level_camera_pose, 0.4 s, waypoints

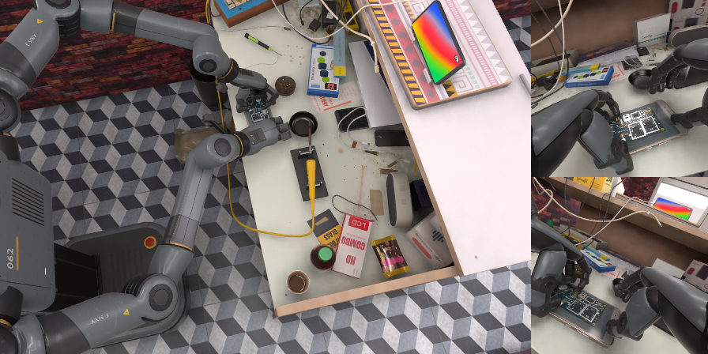R 3 999 488, 21 91 37, 90 -33 30, 44, tips 17 16 124, 26 77 125, 6 77 125, -15 77 121. L -33 1027 578, 8 93 -37, -93 -6 -36, 28, tips 17 -17 108, 27 -78 109, 6 -44 68, -13 -40 60. Camera 1033, -1 94 34, 100 1 0
R501750372521591537590467530044t500500500i500500500m500500500r500500500 L492757395508593463407494464028t500500500i500500500m500500500r500500500

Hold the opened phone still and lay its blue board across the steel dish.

R501750372521591537590467530047t499497499i500501500 L492757395508593463407493464013t501490498i499512497m500500496r500499497
